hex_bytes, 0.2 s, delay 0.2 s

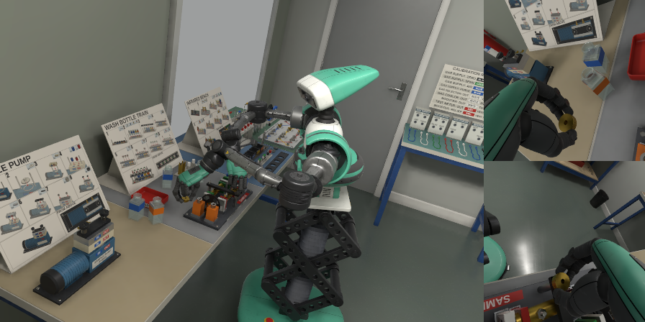R 112 789 1426, 0 100 1, 41 1 -91, 17, tips 14 33 124, 24 65 125, 6 64 124, -10 40 62, -21 40 56. L -77 745 1233, 0 100 -1, 93 0 37, 18, tips 15 -29 124, 23 -63 125, 6 -63 125, -11 -43 56, -22 -42 51. Base. Camera 882, 7 42 91, 99 -17 0

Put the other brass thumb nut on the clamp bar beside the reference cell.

80E8027FC81280BBE0FAE7FF7C382680781B80C80782F8158008007F47F58047EF800800800800800800F78800800800800800800800800800800800800800800800800800800
